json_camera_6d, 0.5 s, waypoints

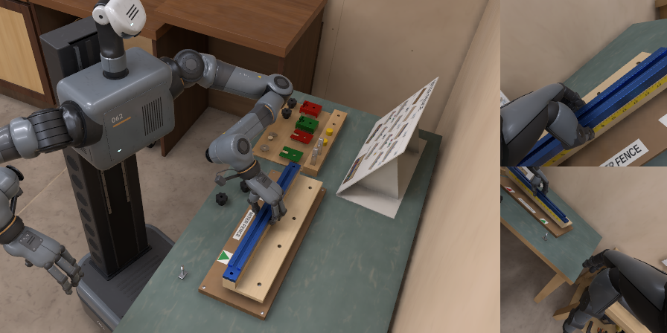R -441 232 1152, -6 71 70, 95 25 -17, 96, tips 17 -13 122, 29 106 123, 6 107 125, -18 107 121. L 43 138 1444, -1 74 67, -89 -31 33, 29, tips 17 -24 123, 26 -70 125, 6 -69 125, -14 -43 56. Camera 1179, 6 -71 -70
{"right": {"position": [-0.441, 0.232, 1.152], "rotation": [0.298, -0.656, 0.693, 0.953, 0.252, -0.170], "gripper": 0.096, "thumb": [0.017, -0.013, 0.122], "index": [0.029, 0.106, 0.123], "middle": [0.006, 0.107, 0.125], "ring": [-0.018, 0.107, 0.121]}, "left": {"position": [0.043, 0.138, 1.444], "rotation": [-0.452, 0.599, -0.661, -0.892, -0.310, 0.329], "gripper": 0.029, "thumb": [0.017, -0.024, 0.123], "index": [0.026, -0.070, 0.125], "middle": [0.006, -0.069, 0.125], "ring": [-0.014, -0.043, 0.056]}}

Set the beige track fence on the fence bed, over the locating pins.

{"right": {"position": [-0.442, 0.230, 1.153], "rotation": [0.297, -0.655, 0.694, 0.953, 0.251, -0.171], "gripper": 0.096, "thumb": [0.017, -0.013, 0.122], "index": [0.029, 0.106, 0.124], "middle": [0.006, 0.107, 0.125], "ring": [-0.018, 0.107, 0.121]}, "left": {"position": [0.044, 0.139, 1.439], "rotation": [-0.447, 0.592, -0.670, -0.894, -0.307, 0.325], "gripper": 0.014, "thumb": [0.023, -0.073, 0.097], "index": [0.023, -0.038, 0.112], "middle": [0.006, -0.043, 0.112], "ring": [-0.013, -0.043, 0.056]}}
